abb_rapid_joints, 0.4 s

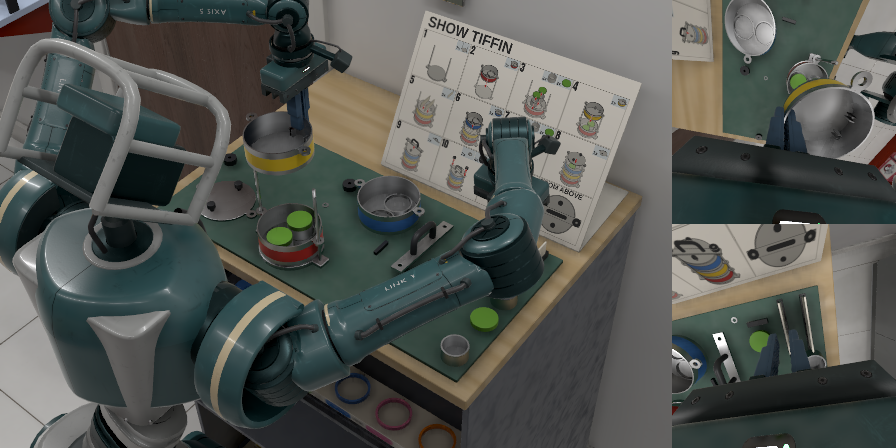R joints 114 37 -122 78 -72 72 34, 580 -260 89, 16 0 -99, 0 -100 0, 16. L joints 140 16 -124 85 -41 83 -39, 456 78 242, 0 0 -100, -100 -2 0, 3. Torso joints 361. Base. Camera -457 -809 1177, 55 49 -68, 63 -78 -6
T_ROB_R: MoveAbsJ [114.5,37.5,-121.7,77.6,-72.4,71.7,34.2], vmax, fine, tool0;
T_ROB_R: g_MoveTo 15.5;
T_ROB_L: MoveAbsJ [140.0,16.1,-124.5,84.6,-41.0,83.2,-38.9], vmax, fine, tool0;
T_ROB_L: g_MoveTo 3.3;
Set_torso [361.0];
Set_base [0.0,0.0,0.0];

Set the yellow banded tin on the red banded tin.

T_ROB_L: MoveAbsJ [139.0,16.4,-126.9,91.5,-42.3,76.0,-28.8], vmax, fine, tool0;
T_ROB_L: g_MoveTo 0.4;
Set_base [0.0,0.1,0.0];
